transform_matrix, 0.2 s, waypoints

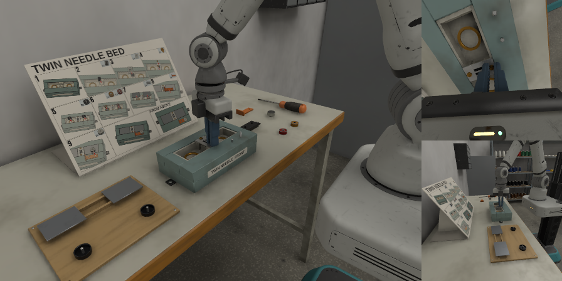R 458 162 873, 0 0 -100, -95 31 0, 7. Base. Camera 38 640 1229, 58 -65 -49, -76 -65 -4
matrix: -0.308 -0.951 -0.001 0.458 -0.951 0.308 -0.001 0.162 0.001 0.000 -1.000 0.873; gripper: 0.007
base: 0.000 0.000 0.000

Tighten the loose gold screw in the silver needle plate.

matrix: -0.307 -0.952 -0.001 0.458 -0.952 0.307 -0.001 0.162 0.002 0.000 -1.000 0.873; gripper: 0.022
